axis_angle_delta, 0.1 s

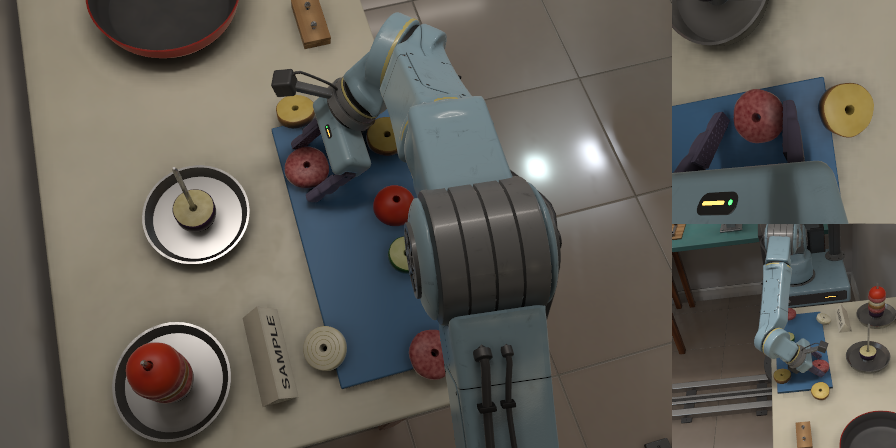R 694 37 28, 0 65 -76, 100 0 0, 67. Camera 301 118 778, 34 -12 -93, -27 -96 2

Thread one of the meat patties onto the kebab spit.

position: 0.0 0.0 0.0; rotation: -0.46 -0.89 0.00 0.5; gripper: 5.4
